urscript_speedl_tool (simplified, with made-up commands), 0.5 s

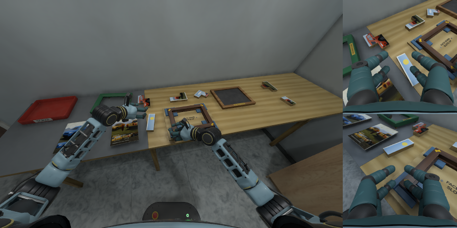R 12 533 362, -71 51 49, 55 -3 83, 17, tips 19 -17 131, 19 17 131, -19 16 130, -19 -17 131. L -172 459 449, 36 59 72, 89 0 -45, 47, tips 19 31 131, 19 -31 131, -19 -31 131, -19 31 132. Base. Head 0 48. Camera 592, 0 74 67, 100 0 0

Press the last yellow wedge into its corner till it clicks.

right: speedl(in_tool([0.067, 0.030, -0.096, -0.08, -0.03, 0.06]), a=5)
right: rq_move(148)
right: set_thumb([0.000, -0.024, 0.000])
right: set_index([0.000, 0.024, 0.000])
right: set_middle([0.000, 0.038, -0.001])
right: set_ring([0.000, -0.022, 0.000])
left: speedl(in_tool([0.000, -0.002, 0.004, 0.00, 0.00, 0.00]), a=5)
left: rq_move(150)
left: set_thumb([0.000, 0.000, 0.000])
left: set_index([0.000, 0.000, 0.000])
left: set_middle([0.000, 0.000, 0.000])
left: set_ring([0.000, 0.000, 0.000])
set_base([0.000, 0.000, 0.000])
set_head([0.00, 0.00])
